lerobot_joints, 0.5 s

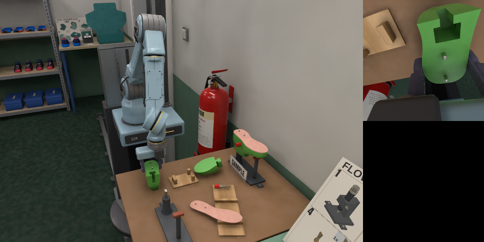R joints -7 36 -13 121 12 29 -24, 495 -19 70, 1 0 -100, -7 -100 0, 53. Torso joints 584. Camera 1311 -232 698, -83 31 -46, 36 93 -1
{"j1.pos": -7.4, "j2.pos": 36.3, "j3.pos": -12.9, "j4.pos": 120.5, "j5.pos": 11.5, "j6.pos": 28.6, "j7.pos": -23.6, "grip.pos": 74, "t1.pos": 583.9}

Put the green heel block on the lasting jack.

{"j1.pos": -7.8, "j2.pos": 34.7, "j3.pos": -14.0, "j4.pos": 118.8, "j5.pos": 9.2, "j6.pos": 32.4, "j7.pos": -24.2, "grip.pos": 60, "t1.pos": 583.9}
